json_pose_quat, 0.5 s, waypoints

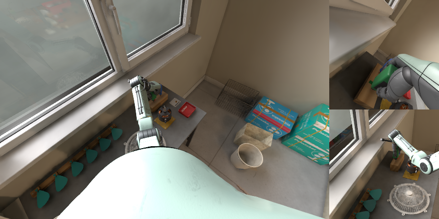R 765 -10 158, 0 0 -100, 66 -75 0, 35, tips 20 29 149, 32 83 150, 9 84 150, -13 49 72. Base. Head -8 56. Camera 101 -10 935, 56 -7 -83, -13 -99 0
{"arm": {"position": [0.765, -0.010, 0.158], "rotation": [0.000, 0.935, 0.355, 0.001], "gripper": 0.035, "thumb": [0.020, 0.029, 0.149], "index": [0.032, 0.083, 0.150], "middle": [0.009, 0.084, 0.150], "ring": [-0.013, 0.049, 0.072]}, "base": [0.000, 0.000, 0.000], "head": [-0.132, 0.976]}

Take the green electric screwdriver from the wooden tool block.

{"arm": {"position": [0.766, -0.009, 0.219], "rotation": [0.000, 0.935, 0.355, 0.002], "gripper": 0.021, "thumb": [0.024, 0.067, 0.135], "index": [0.029, 0.062, 0.144], "middle": [0.007, 0.064, 0.143], "ring": [-0.013, 0.050, 0.068]}, "head": [-0.134, 0.977]}
